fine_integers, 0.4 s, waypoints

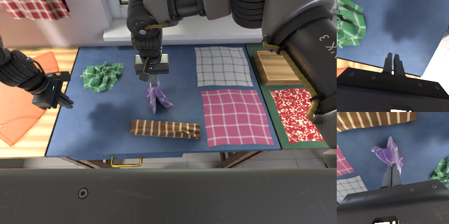R 515 54 900, 0 0 -100, -5 100 0, 2. L 433 372 877, 7 -13 -99, -100 -4 -7, 7. Base. Head 0 62. Camera 115 0 1410, 47 0 -88, 0 -100 0
51519,5395,90036,-706,31364,-4,189,43295,37166,87679,22237,-21405,2253,666,0,0,0,-15,10811

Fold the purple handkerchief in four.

51495,6236,92107,-702,31376,-7,0,43296,37166,87672,22262,-21406,2234,833,-1,2,0,-42,10815
